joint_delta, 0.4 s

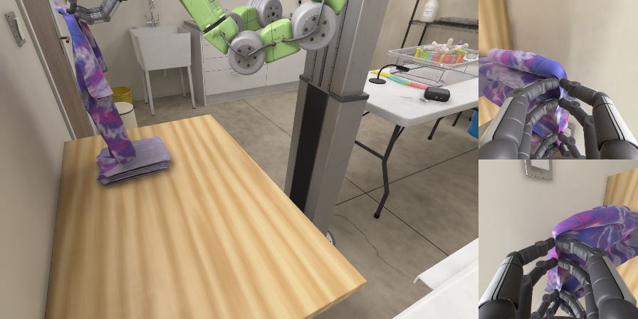R joints -18 2 64 75 139 104 -26, 661 -50 459, 82 11 -57, -56 -7 -82, 0, tips 18 -10 145, 18 5 142, -18 6 143, -18 -8 144. L joints -23 14 41 93 15 -119 -124, 647 69 457, 81 10 -57, 57 7 82, 0, tips 18 9 145, 18 -7 143, -18 -7 143, -18 8 144. Torso joints 806. Base. Camera 523 797 518, -27 -78 -57, -95 32 1

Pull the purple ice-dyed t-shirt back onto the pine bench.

R500500500500500500500500t500523487i500472482m500469480r500531481 Lt500477487i500530481m500530481r500469480 B500500500
